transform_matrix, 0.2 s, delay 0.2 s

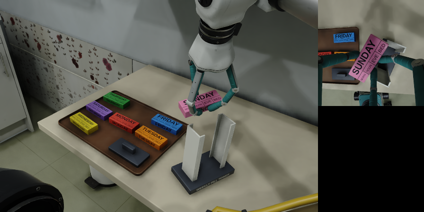R 535 -173 1004, 30 11 -95, -59 -76 -27, 36, tips 0 -33 199, 14 15 197, -14 15 197. Camera 50 -319 1337, 72 39 -57, 50 -87 4
matrix: 0.748 -0.591 0.302 0.535 -0.643 -0.759 0.106 -0.173 0.166 -0.273 -0.948 1.004; gripper: 0.036; thumb: 0.000 -0.033 0.199; index: 0.014 0.015 0.197; middle: -0.014 0.015 0.197

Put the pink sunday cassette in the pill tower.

matrix: 0.859 -0.508 0.061 0.515 -0.512 -0.852 0.112 -0.216 -0.005 -0.128 -0.992 0.994; gripper: 0.021; thumb: 0.000 -0.013 0.194; index: 0.005 0.003 0.193; middle: -0.004 0.003 0.192
